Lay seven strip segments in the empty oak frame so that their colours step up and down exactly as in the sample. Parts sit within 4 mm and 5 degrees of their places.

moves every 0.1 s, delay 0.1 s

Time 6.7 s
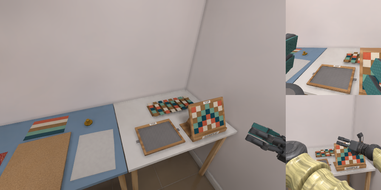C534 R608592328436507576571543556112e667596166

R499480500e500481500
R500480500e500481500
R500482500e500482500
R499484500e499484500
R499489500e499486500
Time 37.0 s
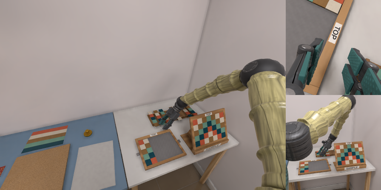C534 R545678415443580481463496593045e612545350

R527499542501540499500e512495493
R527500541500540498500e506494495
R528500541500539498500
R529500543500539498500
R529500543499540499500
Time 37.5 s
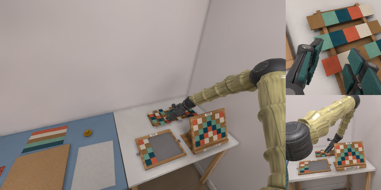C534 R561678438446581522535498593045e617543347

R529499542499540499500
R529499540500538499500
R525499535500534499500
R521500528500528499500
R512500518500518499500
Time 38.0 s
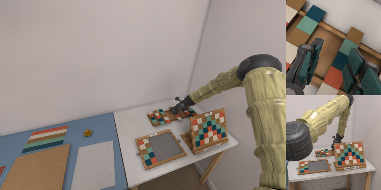C534 R577679460472583549588501548045e604541352

R505499509500509499500
hold
R500499500501501499500
hold
R499500500
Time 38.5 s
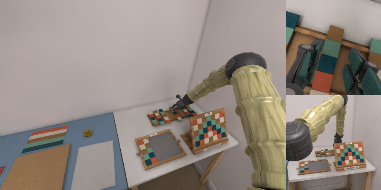C534 R581679465482583553595500532045e596540355

hold
hold
R498509502
R496518503
R496520504
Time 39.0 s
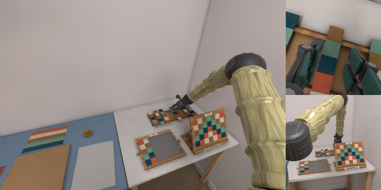C534 R580680466482583554595500531045e596542356

R497515505
R498511503
R498508501
R499505500
hold
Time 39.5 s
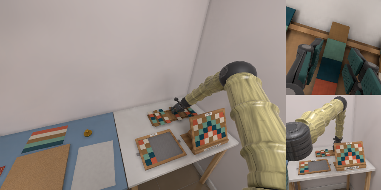C534 R579689468482583553595500531045e595550358

hold
R500498500500501500487
hold
hold
hold
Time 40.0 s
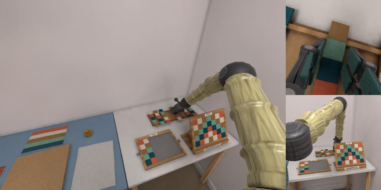C534 R579689468483583554595500531037e595550358

hold
R500500500500500500493
R500500500500500500504
hold
hold
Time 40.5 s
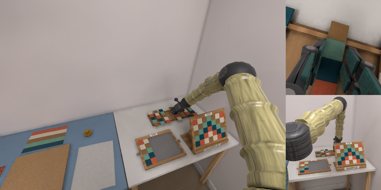C534 R579689468483583553595500531037e595550358

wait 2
R499496499
R499491499
R495484496
R489480490
R478480479
R468484467
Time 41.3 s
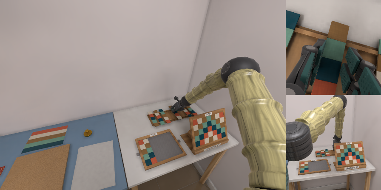C534 R577683465483583554595500530037e594544356

R462491459
R458497455499499500500
R458500452e509488492
R460501450e511492493
R462500449e512496494
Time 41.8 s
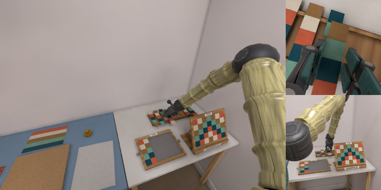C534 R557678443483583553595499531037e599532351

R464500447e510497495
R467501446e511499495
R470501445500499500500e511501496
R473502443e511502497
R475502442e509506499
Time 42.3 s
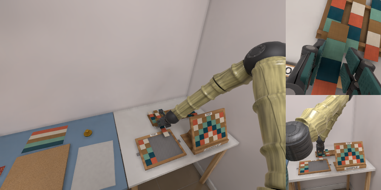C534 R538678414483583554595499531037e605531348

R478505441e507510501
R480508441e505514504
R483509448e501516506
R487508458499499500500
R491506472
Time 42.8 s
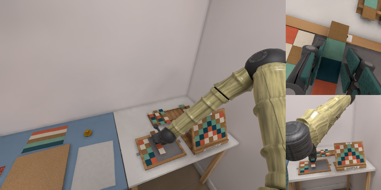C534 R526682381483583553595499532037e608538349

R496503486
R499501495
hold
hold
R499500500
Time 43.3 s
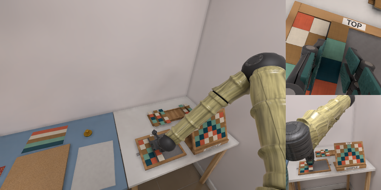C534 R524683375482583553595500532037e608539350

hold
hold
R500505502498500503500
R501510503497500505500
R501512504496500505500
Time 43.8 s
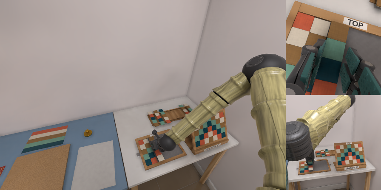C534 R525684376480584551595503532037e610540350

R500510504496500504500
R499507503
R498504502
R498502503501500501500
R498501504
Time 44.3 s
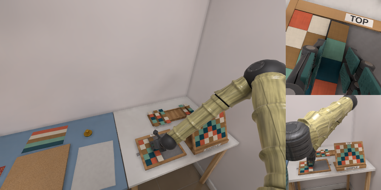C534 R524689377476585548594508532037e613545350

R499502503502500501500
R499502500503500501510
R500501499503500501508
hold
R500500500500500500500
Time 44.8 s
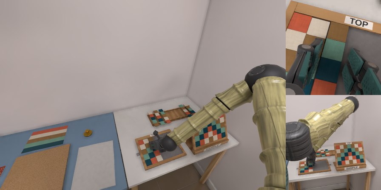C534 R524690378475582551594509532045e616549349

hold
R498500499
R497501498
R495501498
R494500497
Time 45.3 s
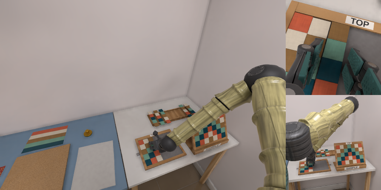C534 R523690378475582551594509532045e615550350

hold
hold
hold
R500500500
R502498500
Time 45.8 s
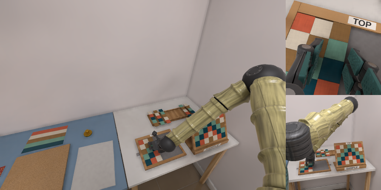C534 R522690377475582551594508532046e614550350

R502495500
R501490502e499488497
R501484507
R503480515
R508480532501500499500
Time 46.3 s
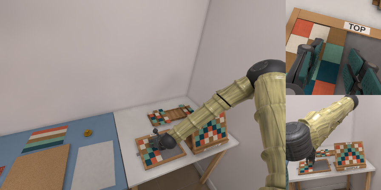C534 R523684380475582551594509532045e615545349

R512484548502500499500
R514491561503501499500e490486500
R515496567504501498500e486492504
R516498568504500498500e485498506
R516499568504500499500e483501508
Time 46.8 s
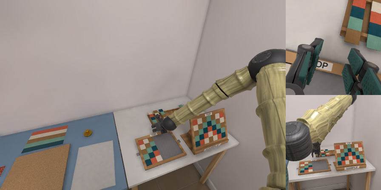C534 R531679410477580555595505532045e611536347

R517500568504501498500e482505510
R516500566503501498500e481509511
R514500559503501498500e481509510
R512500548503500499500e483509509
R507500530503500499500
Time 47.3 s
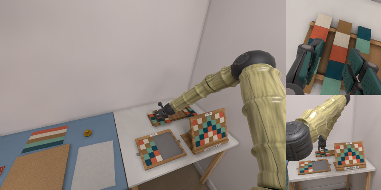C534 R539678444480578559595501531045e600538352

R504500515
R502501505
R500500501
hold
hold
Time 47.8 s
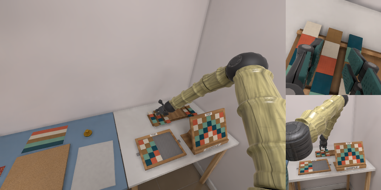C534 R540679451480577561595500531045e597540354

hold
hold
R498509502
R496518504
R496520504500501500500
R497515504
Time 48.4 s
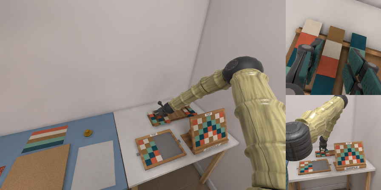C534 R540684452480577561595500531045e596544356

R498511503
R499508502
R499505500
hold
R500499500
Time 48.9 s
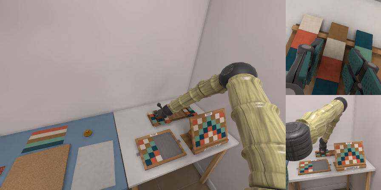C534 R539689453481577561595500530045e596550357

R500499500501500500487
hold
hold
hold
hold
R499499500500500500493
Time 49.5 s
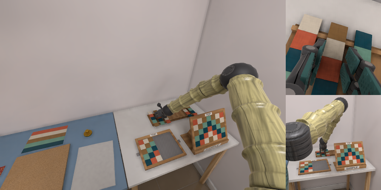C534 R539689453481576562595500530037e597551357

R500500500500500500504
hold
hold
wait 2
R499495500
R499490499500499500500
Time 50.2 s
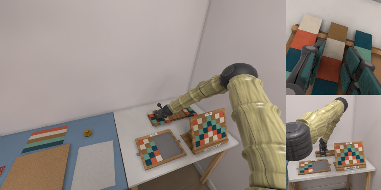C534 R539689453481576562595500530037e597551358

R499484497500498500500
R497480493499495500500
R493481486499486500500
R489485480499477500500
R487493474500468500500
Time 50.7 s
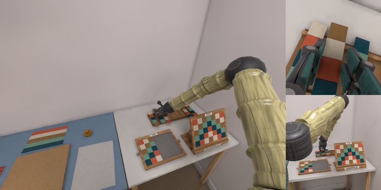C534 R537680450474577559592500540037e600544355

R486498471499463501500
R486500469499461501500
R487500469499460500500
R488500468499459500500e515515497
R491501468499460500500e509516500
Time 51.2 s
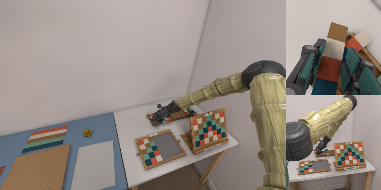C534 R530678435444577531547499588037e612547350

R493501468499460501500
R494500468499460501500
R496500467499460500500
R498500468499460499500
R500500468499460499500e480507510
